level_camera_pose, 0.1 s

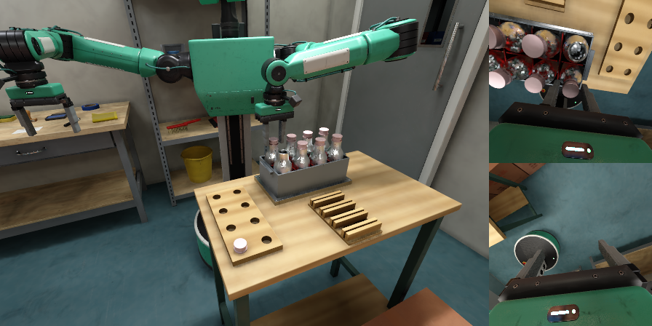R -547 209 619, 0 100 0, -99 0 -11, 110. L 84 298 696, 0 100 -1, -94 0 -35, 42. Base. Camera 466, -2 48 88, 100 4 0
R363552405500600500401500489110 L521574424500600499406500465042 B500500500

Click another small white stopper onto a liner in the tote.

L521575424500600499406500465052
